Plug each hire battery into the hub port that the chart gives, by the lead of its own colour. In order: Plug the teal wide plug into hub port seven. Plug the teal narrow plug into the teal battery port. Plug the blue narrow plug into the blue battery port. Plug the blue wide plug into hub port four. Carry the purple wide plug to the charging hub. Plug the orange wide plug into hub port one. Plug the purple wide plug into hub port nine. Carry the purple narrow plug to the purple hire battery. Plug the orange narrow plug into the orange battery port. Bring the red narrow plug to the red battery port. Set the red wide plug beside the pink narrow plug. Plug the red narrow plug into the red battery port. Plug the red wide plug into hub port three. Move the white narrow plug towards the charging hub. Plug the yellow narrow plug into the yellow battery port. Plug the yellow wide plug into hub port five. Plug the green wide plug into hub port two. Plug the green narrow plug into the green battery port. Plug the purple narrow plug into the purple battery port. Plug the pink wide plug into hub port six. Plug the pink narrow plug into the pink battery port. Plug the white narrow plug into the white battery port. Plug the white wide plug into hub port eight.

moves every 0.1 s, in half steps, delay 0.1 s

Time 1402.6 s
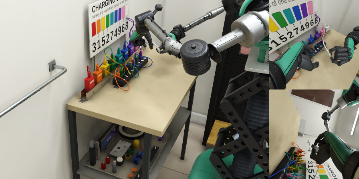C530 R537658611417530454539472412005t517533607i518559608m507545562r490543556l478542551e637613679 L521644599543586526566490425015t515474624i515433625m506456574r490460566l478461560e557611494

R496496502510470522500 L521516524
R496496502509472520500 L521516517
R496498502506480515500 L516514513e499500503
R496498502505486511500 L512508508
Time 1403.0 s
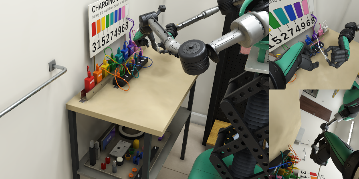C530 R536657611424521438560486421005t517533607i519559608m507545562r490543556l478542551e630613675 L525647604542587525566490425015t515474624i515433625m506456574r490460566l478461560e556613497

hold
hold
hold
hold
hold
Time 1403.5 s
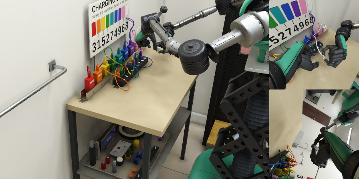C530 R536656611427518434566491425005t517533607i519559608m507545562r490543556l478542551e627612674 L527648605542587526566490425015t515474624i515433625m506456574r490460566l478461560e556613497

L503504503502500499500
L509506505505500498500
L514510507508498499500
L515514509510496498500
L517514508512498497500
